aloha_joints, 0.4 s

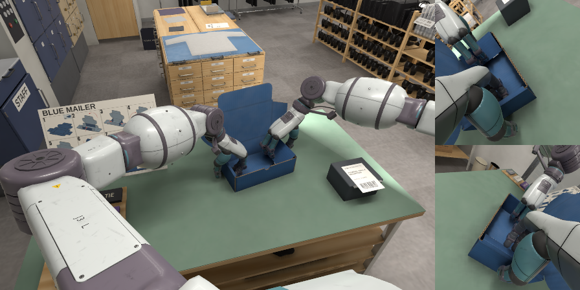R joints 90 35 -75 73 107 -68 -73, 788 -112 873, 6 2 -100, -17 99 1, 43, tips 22 27 153, 30 90 154, 6 91 154. L joints 101 37 -96 88 91 -54 -34, 746 97 851, 3 23 -97, -18 96 22, 44, tips 21 -26 153, 30 -90 155, 6 -90 155. Torso joints 482. Base. Camera 89 253 1535, 76 -14 -64, -21 -98 -3
[1.755, 0.654, -1.668, 1.530, 1.585, -0.948, -0.587, 0.37, 0.021, -0.026, 0.153, 0.030, -0.090, 0.155, 0.006, -0.090, 0.155, 1.570, 0.612, -1.314, 1.270, 1.861, -1.188, -1.278, 0.36, 0.022, 0.027, 0.153, 0.030, 0.090, 0.154, 0.006, 0.091, 0.154, 0.482, 0.000, 0.000, 0.000]

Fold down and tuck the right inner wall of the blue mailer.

[1.748, 0.637, -1.685, 1.515, 1.565, -0.947, -0.579, 0.50, 0.021, -0.026, 0.153, 0.033, -0.122, 0.154, 0.006, -0.091, 0.155, 1.570, 0.588, -1.324, 1.219, 1.837, -1.195, -1.299, 0.23, 0.022, 0.036, 0.151, 0.030, 0.082, 0.153, 0.006, 0.086, 0.154, 0.480, 0.000, 0.000, 0.000]
